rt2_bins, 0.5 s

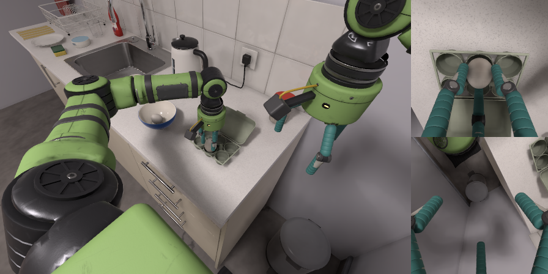R 407 76 296, 0 0 -100, 0 100 0, 102. L 446 340 68, 0 0 -100, -51 86 0, 38. Camera 109 54 579, 49 45 -74, 68 -74 0

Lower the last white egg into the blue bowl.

0 128 128 128 128 128 128 0 98 184 167 128 98 128 167
